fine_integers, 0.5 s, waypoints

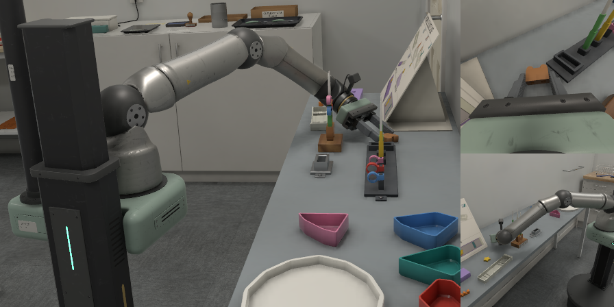R 626 -417 20, -32 -81 -49, -93 36 0, 48. Base. Camera -1138 -810 582, 86 41 -31, 41 -91 -7
62623,-41691,2016,12187,-17845,7149,4800,0,0,0

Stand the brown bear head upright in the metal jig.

62623,-41691,8016,13428,-18741,6587,3800,11,7,1
